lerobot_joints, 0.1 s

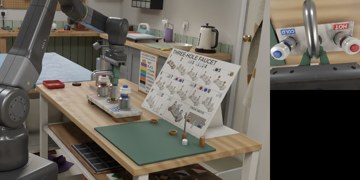R joints -7 40 66 1 74 35, 632 9 134, -2 1 -100, 46 89 0, 21. Torso joints 391. Base. Camera -631 -896 495, 82 52 -25, 55 -84 6
{"j1.pos": -7.1, "j2.pos": 40.5, "j3.pos": 66.3, "j4.pos": 0.9, "j5.pos": 74.4, "j6.pos": 34.5, "grip.pos": 19, "t1.pos": 391.4, "forward.pos": 0.0, "left.pos": 0.0, "turn_left.pos": 0.0}

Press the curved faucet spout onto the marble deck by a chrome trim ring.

{"j1.pos": -7.1, "j2.pos": 40.5, "j3.pos": 66.2, "j4.pos": 0.9, "j5.pos": 74.5, "j6.pos": 34.5, "grip.pos": 0, "t1.pos": 391.5, "forward.pos": -0.1, "left.pos": -0.1, "turn_left.pos": 0.0}
